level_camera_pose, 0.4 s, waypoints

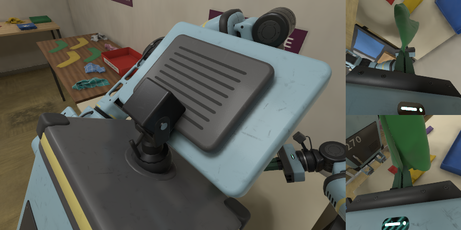R 284 513 393, -90 41 14, 16 0 99, 2. L 250 303 407, 19 98 -9, 46 0 89, 2. Base. Camera 714, 1 62 79, 100 -2 0
R571628348410541514516500599002 L562576352519598491546500589002 B500500500

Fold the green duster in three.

R571628348410541514516500599003 L562576352519598491546500589003
